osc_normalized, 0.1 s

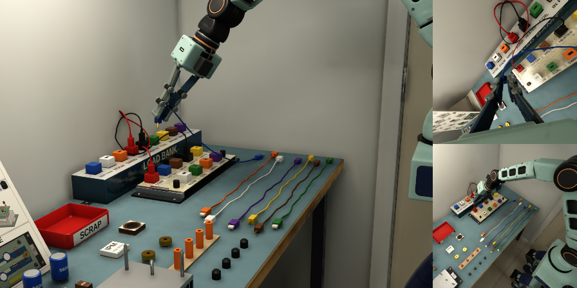R 680 54 209, 49 24 -84, -37 -81 -45, 13. Base. Camera 20 1166 479, 41 -87 -27, -91 -42 -1

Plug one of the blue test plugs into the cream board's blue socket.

[0.041, -0.094, -0.048, -0.122, -0.084, 0.076, 1.00, 0.000, 0.000, 0.000]
